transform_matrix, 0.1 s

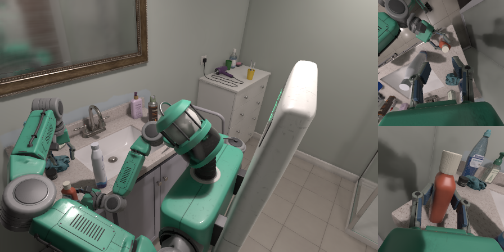R 591 147 940, 96 27 -4, 27 -96 0, 33. L 567 140 1147, 0 0 -100, 48 88 0, 48. Base. Camera -122 535 1742, 35 -77 -53, -89 -45 7
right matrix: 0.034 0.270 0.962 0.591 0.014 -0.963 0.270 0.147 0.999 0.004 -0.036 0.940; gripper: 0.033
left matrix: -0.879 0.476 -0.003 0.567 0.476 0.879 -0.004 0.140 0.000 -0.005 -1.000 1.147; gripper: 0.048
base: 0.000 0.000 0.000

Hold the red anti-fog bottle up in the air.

right matrix: 0.034 0.271 0.962 0.591 0.013 -0.963 0.270 0.147 0.999 0.003 -0.036 0.940; gripper: 0.020
